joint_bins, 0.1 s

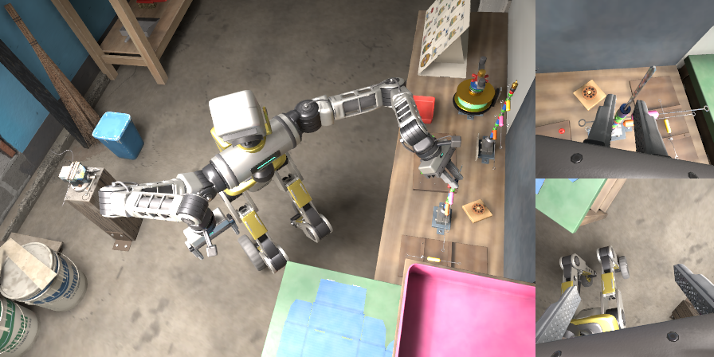R joints -3 131 39 107 -39 103 -141, 298 -272 353, 0 0 -100, 0 -100 0, 110. L joints 92 69 -67 104 -120 86 51, 533 406 261, 66 26 -71, 36 -93 0, 22. Torso joints 265. Base. Camera 863 -241 1388, -52 16 -84, 55 82 -19

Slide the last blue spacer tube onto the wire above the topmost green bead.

128 128 128 128 128 128 128 255 128 128 128 128 128 128 128 55 128 128 128 128
